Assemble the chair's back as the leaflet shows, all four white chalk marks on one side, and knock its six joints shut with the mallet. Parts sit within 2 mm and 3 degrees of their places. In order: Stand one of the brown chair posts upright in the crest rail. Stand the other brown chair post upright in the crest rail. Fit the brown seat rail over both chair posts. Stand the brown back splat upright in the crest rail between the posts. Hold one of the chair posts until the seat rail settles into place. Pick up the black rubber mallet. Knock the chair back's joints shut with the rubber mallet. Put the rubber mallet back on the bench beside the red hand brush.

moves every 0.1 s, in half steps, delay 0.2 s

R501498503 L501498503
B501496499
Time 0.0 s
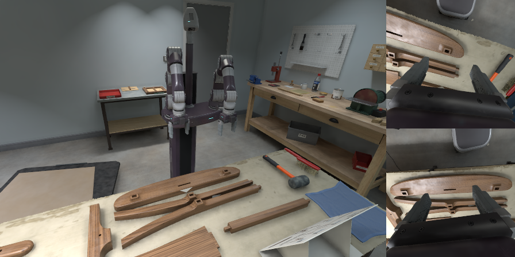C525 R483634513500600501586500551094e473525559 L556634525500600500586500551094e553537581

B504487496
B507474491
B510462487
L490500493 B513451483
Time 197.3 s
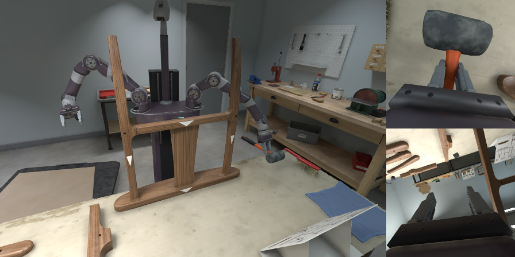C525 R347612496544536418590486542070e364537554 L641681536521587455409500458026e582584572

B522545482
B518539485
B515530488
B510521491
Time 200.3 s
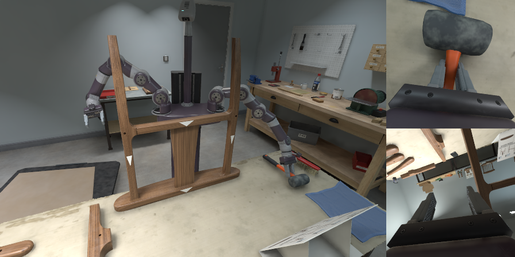C525 R370613498537536415593486535070e390537554 L667705511517586451406500467026e610608555

hold
hold
hold
L499496502
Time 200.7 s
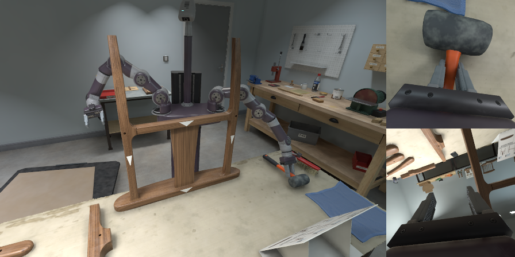C525 R370613498537536415593486535070e390537554 L667705511517586451406500467026e610608555

L499502502
L499506502
L500506500
L500504500
L500506500496500498500
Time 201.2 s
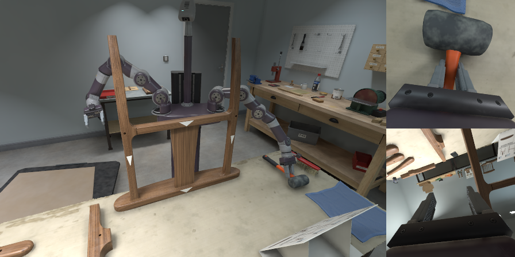C525 R370613498538536415593486535070e390537554 L667707511517586452406500467026e610610555

L499494502
hold
hold
hold
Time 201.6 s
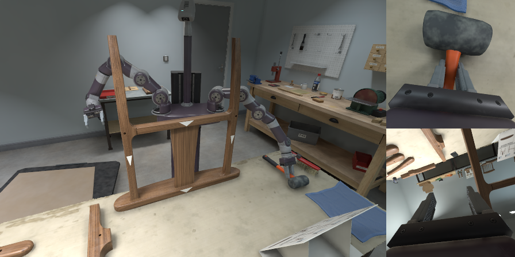C525 R370613498538536415593486535070e390537554 L667707511517586451406500467027e610610555

hold
L500494500
L501496498500500500533
hold
hold
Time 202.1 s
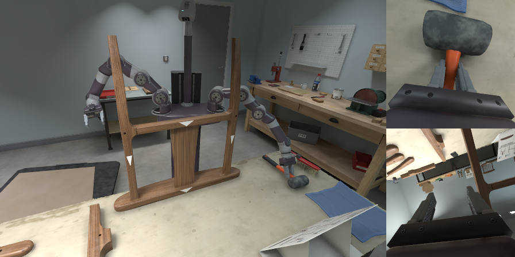C525 R370613498537536415593486535070e390537554 L667708511517586451406500466026e610610555

hold
hold
hold
L498490506
L493464517
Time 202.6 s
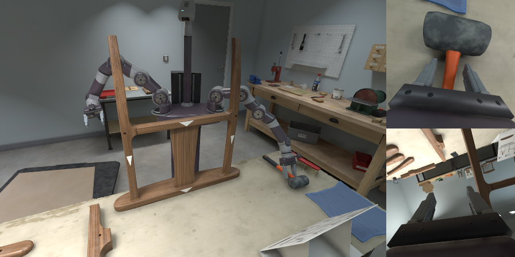C525 R370613498538536415593486535070e390537554 L667707511517586451406500466059e610610555

L490434528
L487410536
L484400541
L484396543
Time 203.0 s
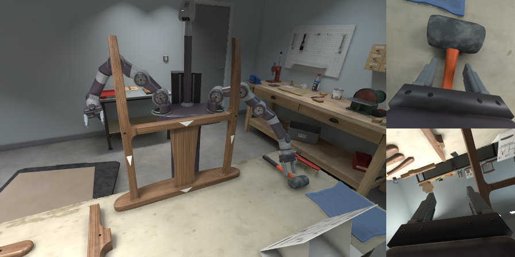C525 R370613498537536415593486535070e390537554 L666698515517586451406500466059e609596558

L486412538
L491452520
L497486507
hold
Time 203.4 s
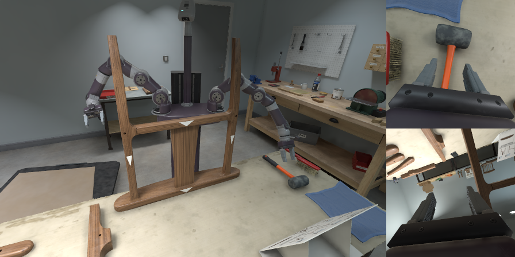C525 R370613498537536415593486535070e390537554 L663678523518585451406500466059e606579562

hold
hold
hold
hold
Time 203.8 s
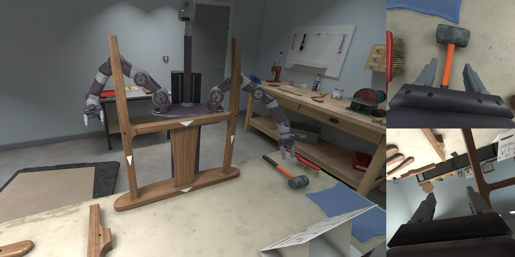C525 R370613498538536415593486535070e390537554 L663678523517586451406500466059e606579562

hold
hold
hold
hold
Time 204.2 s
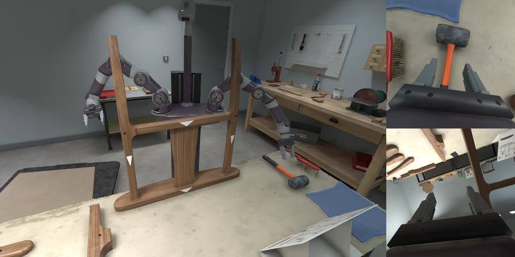C525 R370613498538536415593486535070e390537554 L663678523517586451406500466059e606579562

hold
hold
hold
hold
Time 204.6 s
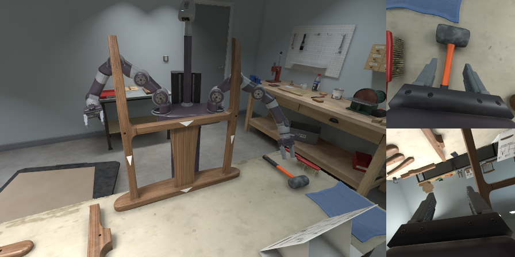C525 R370613498538536415593486535070e390537554 L663678523517586451406500466059e606579562

done
